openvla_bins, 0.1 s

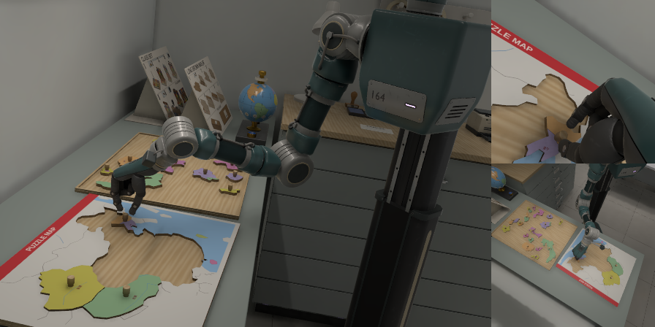R -277 102 1128, -16 93 34, -94 -25 22, 7, tips 15 32 125, 16 62 126, 6 44 65, -10 42 58, -22 41 52. Base. Camera 564, 14 -93 -33

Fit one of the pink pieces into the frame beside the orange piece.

130 122 131 128 130 128 30 128 129 128 128 128 128 128 127 128 128 128 128 128 126 130 128 128 128
